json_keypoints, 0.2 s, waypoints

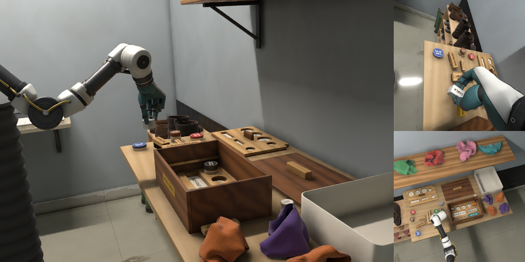R 532 -298 164, -13 -13 -98, 75 64 -18, 18, tips 15 31 124, 23 64 125, 7 63 125, -10 42 56, -22 41 51. Base. Camera 14 -1470 476, 50 82 -27, 85 -53 -6
{"arm": {"points": [547.4, -282.7, 282.4, 518.3, -310.4, 167.8, 546.5, -286.5, 161.0], "thumb": [15.2, 30.7, 123.9], "index": [23.2, 63.8, 125.2], "middle": [6.6, 63.0, 125.0], "ring": [-10.2, 42.4, 55.8], "little": [-21.8, 41.3, 50.9]}, "base": [0.0, 0.0, 0.000]}

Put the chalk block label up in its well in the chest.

{"arm": {"points": [541.7, -373.9, 282.0, 510.0, -392.1, 167.1, 530.5, -383.2, 162.3], "thumb": [15.7, 43.3, 120.4], "index": [22.8, 58.2, 123.1], "middle": [6.2, 55.5, 122.1], "ring": [-10.4, 42.6, 55.7], "little": [-21.1, 40.9, 51.7]}, "base": [-0.1, 0.5, 0.000]}
